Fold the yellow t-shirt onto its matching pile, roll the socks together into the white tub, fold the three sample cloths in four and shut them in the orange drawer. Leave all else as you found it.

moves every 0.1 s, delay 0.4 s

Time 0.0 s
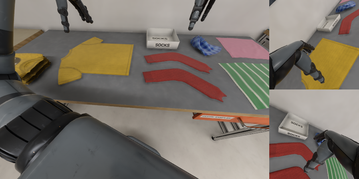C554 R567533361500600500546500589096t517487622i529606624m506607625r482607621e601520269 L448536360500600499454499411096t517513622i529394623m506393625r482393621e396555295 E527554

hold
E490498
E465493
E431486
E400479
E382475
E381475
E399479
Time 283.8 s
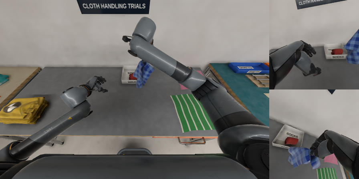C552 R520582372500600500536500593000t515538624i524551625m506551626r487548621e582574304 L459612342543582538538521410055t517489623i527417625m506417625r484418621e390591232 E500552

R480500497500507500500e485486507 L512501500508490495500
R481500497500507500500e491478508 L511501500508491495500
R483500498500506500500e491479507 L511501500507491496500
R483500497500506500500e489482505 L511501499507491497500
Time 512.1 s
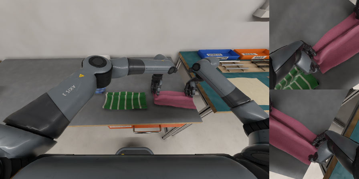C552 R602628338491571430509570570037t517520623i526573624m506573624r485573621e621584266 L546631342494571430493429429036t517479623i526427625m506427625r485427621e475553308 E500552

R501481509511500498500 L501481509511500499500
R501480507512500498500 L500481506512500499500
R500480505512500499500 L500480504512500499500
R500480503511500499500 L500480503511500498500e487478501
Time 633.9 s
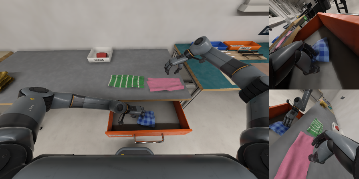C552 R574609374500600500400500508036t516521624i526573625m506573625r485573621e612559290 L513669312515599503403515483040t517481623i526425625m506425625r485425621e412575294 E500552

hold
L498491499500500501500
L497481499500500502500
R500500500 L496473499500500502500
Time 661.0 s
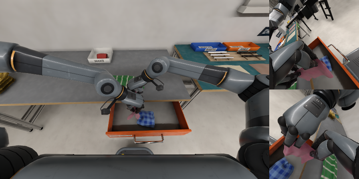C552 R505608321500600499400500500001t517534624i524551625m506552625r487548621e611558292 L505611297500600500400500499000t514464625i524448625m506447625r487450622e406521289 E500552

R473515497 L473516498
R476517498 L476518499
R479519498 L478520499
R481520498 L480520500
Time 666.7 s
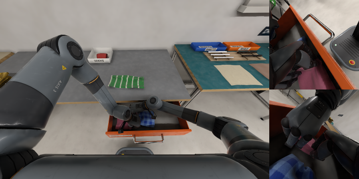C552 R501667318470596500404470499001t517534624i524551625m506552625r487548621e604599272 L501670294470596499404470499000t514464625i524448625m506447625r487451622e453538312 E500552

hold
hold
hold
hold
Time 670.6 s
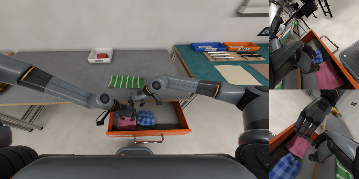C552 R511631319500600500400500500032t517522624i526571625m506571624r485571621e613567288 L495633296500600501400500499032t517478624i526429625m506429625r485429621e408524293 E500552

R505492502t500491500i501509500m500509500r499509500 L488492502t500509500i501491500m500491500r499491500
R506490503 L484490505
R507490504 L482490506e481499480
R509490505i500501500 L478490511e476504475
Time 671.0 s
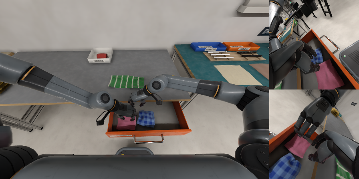C552 R510631319500600500400500500032t517522624i526571625m506571624r485571621e613567288 L495634296500600500400500499032t517478624i526429625m506429625r485429621e408524293 E500552

R510490507 L474490517e475508472
R510490510 L471489523e476512471
R511490512 L471489528e480513475
R509492512 L473492532
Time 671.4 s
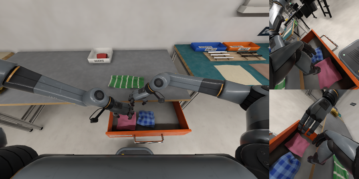C552 R513627320500600500400500500049t517514624i527580625m506580625r484580621e615565287 L489630297500600500400500500049t517486624i526421625m506420625r485421621e401523285 E500552

R506493513 L478494534
R504495514 L485495536
R501498514 L490497537
R499499514 L493498539500501500500
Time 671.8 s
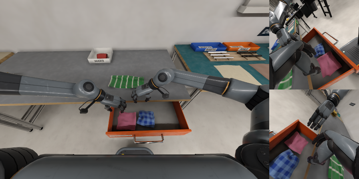C552 R518623324500600500400500500050t517514624i527580625m506580625r484580621e617562285 L477625307500600500400500500050t516486624i527420625m506420625r484420621e391528273 E500552

R498499515500501500500 L494498541
R498499515 L495499542
R498500515500501500500 L497499543501501501500
R497500515500501500500 L499500544
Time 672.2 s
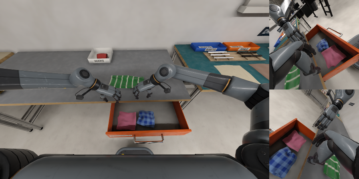C552 R519621330500600500400500500050t517514624i527580625m506580625r484580621e616562286 L470623322500600500400500500050t516486624i527420625m506420625r484420621e391530275 E500552

R495501515500502500500 L502501545500501500500
R492502515500502500500 L504501544500501500500
R489503514500502500500 L506502543501502500500
R487503513 L507503538501502500500
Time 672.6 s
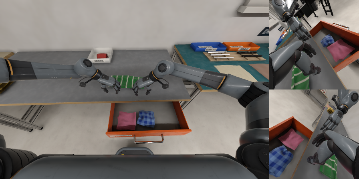C552 R518620336500600500400500501050t517514624i527580625m506580625r484580621e613563289 L467623340500600500400500501050t516486624i527420625m506420625r484420621e397533284 E500552

R485503512501502500500 L509504532
R478505511 L515505526
R471506510 L522506520501501500500
R466508508 L527508515
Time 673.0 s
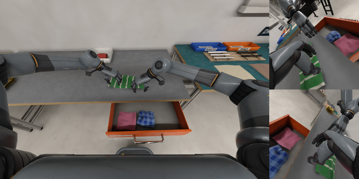C552 R515621342500600499400500503050t517514624i527580625m506580625r484580621e608564293 L469624359500600499400500504050t516486624i527420625m506420625r484420621e407539295 E500552

R465508507500501500500 L529509511
R470507504 L527508506
R477506502 L522507501e515503507
R483506501 L518506499
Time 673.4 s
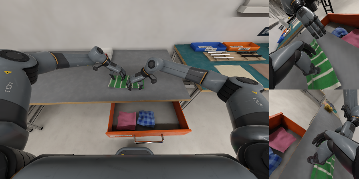C552 R506623348500600500400500505050t517514624i527580625m506580625r484580621e600566299 L475626371500600500400501506050t516486624i527420625m506420625r484420621e418545303 E500552

R487506500 L514505500
R493504500 L508504500
R498501501 L503501500500500500500
hold
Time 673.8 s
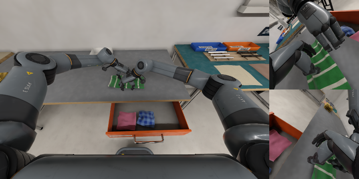C552 R493627350500600499400500506050t517514624i527580625m506580625r484580621e589569304 L487630374500600500400500506050t516486624i527420625m506420625r484420621e427549307 E500552

hold
hold
hold
B504500500
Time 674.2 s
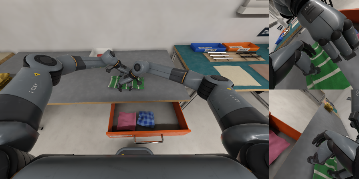C552 R489630350500600500400500506050t517514624i527580625m506580625r484580621e585570304 L490633374500600500400500506050t516486624i527420625m506420625r484420621e429551308 E500552

B516500500
B529500500
R500502504 B537500501
B536500501
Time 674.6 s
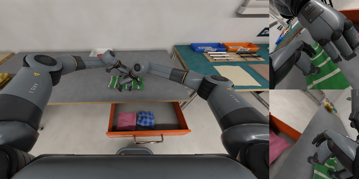C552 R489630350500600500400500506050t517514624i527580625m506580625r484580621e586570305 L490633374500600500400500506050t516486624i527420625m506420625r484420621e429551308 E500552

B527500501
hold
hold
hold
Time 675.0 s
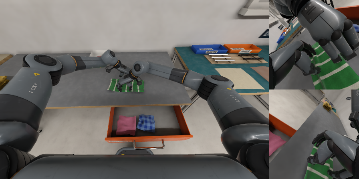C552 R489630350500600500400500506050t517514624i527580625m506580625r484580621e586570305 L490633374500600500400500506050t516486624i527420625m506420625r484420621e429551309 E500552

hold
hold
hold
hold
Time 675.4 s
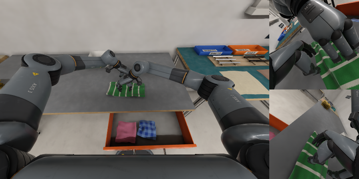C553 R489631348500600499400500506050t517514624i527580625m506580625r484580621e586570300 L490634372500600499400500506050t516486624i527420625m506420625r484420621e428550304 E500552

hold
hold
hold
R500503500 L500503500
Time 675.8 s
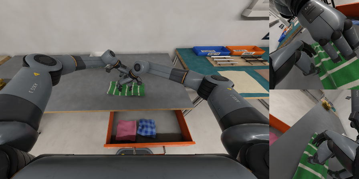C552 R489630350500600500400500506050t517514624i527580625m506580625r484580621e585570305 L490633374500600500400500506050t516486624i527420625m506420625r484420621e429551308 E500552

R500507501 L499507501
R500508500 L499508499
R499508499 L499508497
R499508498 L500508497
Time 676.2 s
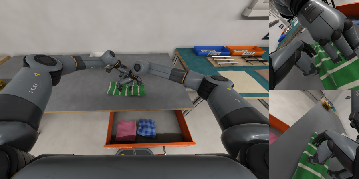C552 R489630350500600500400500506050t517514624i527580625m506580625r484580621e585570305 L490632375500600500400500506050t516486624i527420625m506420625r484420621e429551309 E500552

R500509499 L500508498
R500508500 L499508499
R500506500 L499507499
R500503499 L500503499
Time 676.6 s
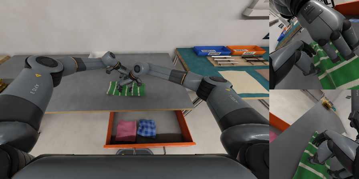C552 R489633350500600500400500506050t517514624i527580625m506580625r484580621e585572304 L490636374500600500400500506050t516486624i527420625m506420625r484420621e429553308 E500552

hold
hold
R500500500
L500500500
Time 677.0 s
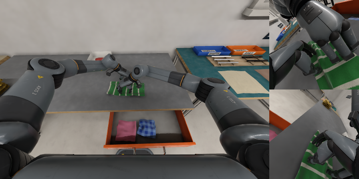C552 R489636349500600500400500506050t517514624i527580625m506580625r484580621e584573304 L490639373500600500400500506050t516486624i527420625m506420625r484420621e429555308 E500552

R500502500 L500502500
R500503500 L500505500
R500504500 L500506500
R500503500 L500506500
R500503499 L500506500
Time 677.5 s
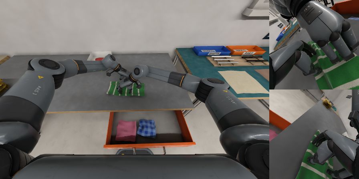C552 R489637349500600500400500506050t517514624i527580625m506580625r484580621e584573304 L490639373500600500400500506050t516486624i527420625m506420625r484420621e429555308 E500552

R500503499 L500506499
hold
hold
R500502502 L499505500i500499499
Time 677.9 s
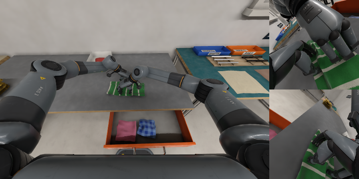C552 R489638349500600500400500506050t517514624i527580625m506580625r484580621e584574304 L490642373500600500400500506050t517486624i527420625m506420625r484420621e430556308 E500552

hold
R500502501 Lt501499500
R500502501 L499504499i500499500
R500503501
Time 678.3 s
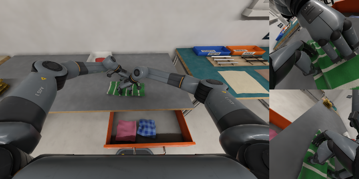C552 R489639349500600500400500506050t517514624i527580625m506580625r484580621e584575304 L490642373500600500400500506050t516487623i526421625m506420625r484420621e430557308 E500552

hold
L500504500i500499501
hold
hold
Rt500501500r500499500 Lt501498500i500500501m500501500
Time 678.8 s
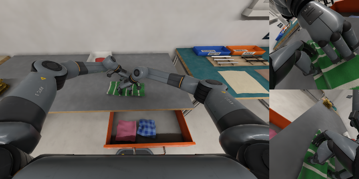C552 R489639350500600500400500506050t517513624i527580625m506580624r484580621e584575304 L490642373500600501400500506050t517487623i527420624m506420625r484420621e430557308 E500552

Rt500506500i500495500m500495500r500495500 Lt500494500i500505500m500505500r500505500
Lt500495500
Ri500495500m500495500r500495500 Lt500495500i499506499m500505500r500505500
R500504500t500505500i499495500m500495500r500495500 Lt500496500i499506500m500505500r500505500
Ri499495500r500495500 Lt500496500i499505500m500505500r500505500
Rt500504500i499495500m500496500r500495500 Lt500496500i500505500m500505500r500505500
R501503501t500505500i499494500m500496500r500495500 Lt500496500i499506500m500505500r500505500
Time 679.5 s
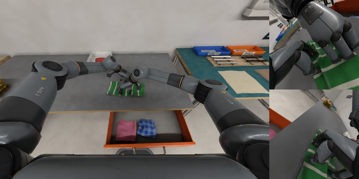C552 R489639350500600500400500506044t517516624i526577625m506576624r485576621e584575304 L490642373501600500400501506044t517484623i526423625m506424625r485424621e430557309 E500552

Rt500505500i499494500m500496500r500495500 Lt500495500i499506500m500505500r500505500
R501504501t500506500i499494500m500496500r500495500 Li499506500m500505500r500505500
Rt500506500i499494500m500496501r500495500 Lt501495500i499506500m500505500r500505500
Rt501506500i499494500m500496501r500495500 Lt501495500i499506500m500505500r500505500
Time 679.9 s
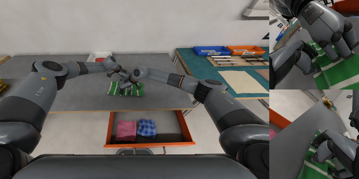C552 R488639350500600500400500506036t516519624i526571625m506571624r485570621e583575304 L490642373500600500400500506036t516482623i526428625m506429625r485430621e430557309 E500552

Rt501506500i499494500m500495500r500495500 Lt501495500i499507500m500505500r500505500
R501504500500500500500t501506500i499493500m500494500r500495500 Lt500494500i499507499m500505500r500505500
Rt500507500i499493500m500494500r500495500 Lt500494500i499507499m500505500r500505500
Rt500507499i499492499m500494499r500495500 Lt500494500i499506500m500505500r500505500
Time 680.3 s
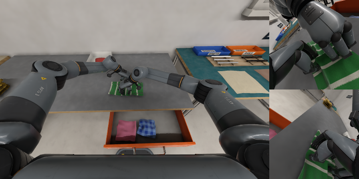C552 R489639350500600500400500506025t516524624i525564625m506566625r486564621e584575304 L490642373500600500400500506026t516478624i525435625m506436625r486436621e430557309 E500552

R500504501t500508500i499492499m500494500r500495500 L499505500t500494500i500505500m500505500r500505500
Rt501508499i499492498m500495499r500495500 Lt500493500i499506500m500505500r500505500
Rt501502499m500495500r500494500 Lt500492500i499507499m500506500r500505500
Rm500494500r501494500 Lt501496499m500506499r500505500
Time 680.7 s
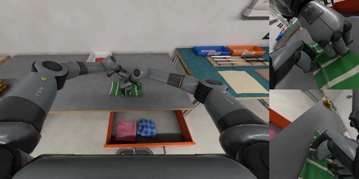C552 R489639350500600500400500506013t516529624i524558626m506560625r486558621e584575304 L490642373500600500400500506014t517473624i524443625m506442625r486442621e430557309 E500552

Rt501502499 L498504500t501494499i500504499m500502499r500504500
Rt501505499i500499500m500499500 Lt501487497i499506498m500503498
Rt501511498i500496499m500499499 Lt502481495i499509497m500504498
Rt502517495i499493497m500497498 L499505500t503478493i499511495m500506497
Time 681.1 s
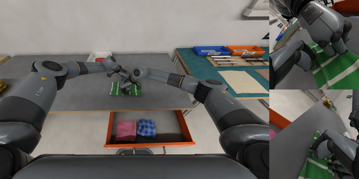C552 R489639350500600500400500506004t516532625i524551625m506554625r487552621e584575304 L490641373500600500400500506006t516469625i524447626m506447625r487448621e430557309 E500552

Rt502521494i499490496m500496498
Rm500495498
hold
Ri499489496 L499504501
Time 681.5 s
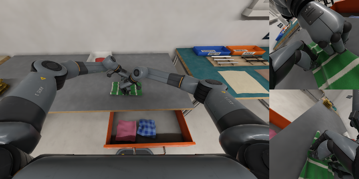C552 R488639350500600500400500506003t516532624i524550625m506551625r487548621e584575304 L490641373500600500400500506003t516468625i524449625m506448625r487452621e430557309 E500552

hold
Rt503519494
hold
Rt503520493m500494497 L500505500
hold
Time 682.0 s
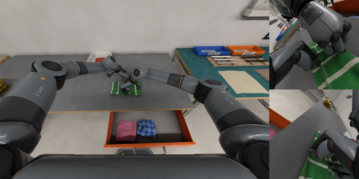C552 R488639350500600500400500506000t516534624i524551625m506551625r487548621e584575304 L490641373500600500400500506002t516467624i524449625m506448625r487452621e430557309 E500552

hold
Ri499489496 L499504501
hold
hold
hold
L499505500
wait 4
L499504501
hold
hold
hold
L500505501
hold
L499505500
hold
hold
R502501500 L499502500
R502497500 L499497500
R501491501 L499492501
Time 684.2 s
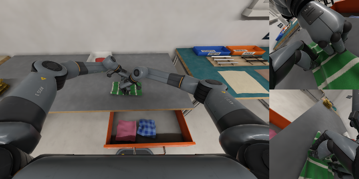C552 R488639350500600500400500506000t516533624i524549625m506550625r487548621e584575304 L490642373500600501400500506002t516467624i524449625m506448625r487452621e430557309 E500552

R500486500 L500487500i499512496
R500485499 L500484500
R500485499 L500485500
R500485500 L500486500499499500500
R500485500 L500485500
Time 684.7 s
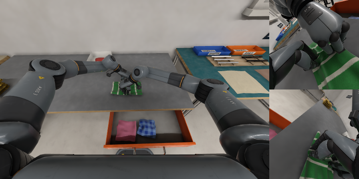C552 R489637349500600500400500506000t516533624i524549625m506551625r487548622e584574303 L490640373500600500400500506001t516466624i524449625m506448625r487452621e429555308 E500552

R500484500 L500484499
R500483499500499500500 L500483499
R500483499 L500482500
R501483500 L499483500
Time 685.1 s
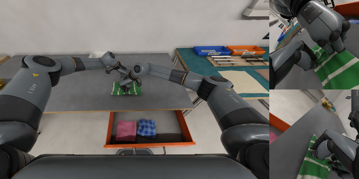C552 R489631349500600500400500506000t516533624i524549625m506550625r487548622e586570304 L490634373500600500400500506001t516466624i524449625m506448625r487452621e428551308 E500552

R501483500 L499483500500499500500
R500483499500499500500 L500483498
R500483498 L500483498500499500500
R501483498500499500500 L500483498
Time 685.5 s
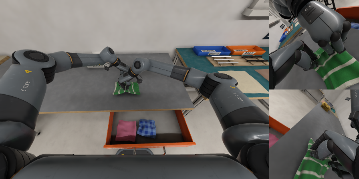C552 R489624349500600500400500505000t516533624i524549625m506551625r487548621e587567305 L490626373500600499400500505001t516466624i524449625m506448625r487452621e426547307 E500552

R501483498499499500500 L500484498500499500500
R501484498499499500500 L500484498
R501485498500498500500 L500485498500499500500
R501485498 L500485498500498500500
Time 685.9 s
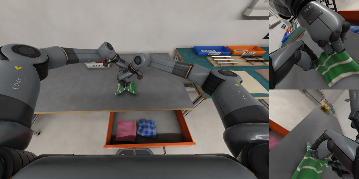C552 R489616349500600500400500504000t516533624i524549625m506551625r487548621e588564306 L490619373500600500400500504001t516466624i524449625m506448625r487452621e424542306 E500552

R501486498500499500500 L500486498
R501488497 L500488497
R500489498500499500500 L500490498499499500500
R500490499 L499491499
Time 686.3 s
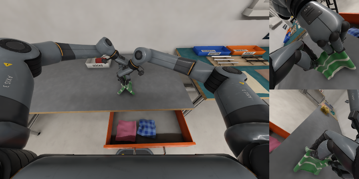C552 R490610348500600500400500502000t516533624i524549625m506551625r487548621e589561306 L490612372500600500400500502001t516466624i524449625m506448625r487452621e423538305 E500552

R500494499500499499500 L499494499
L500497499
hold
hold
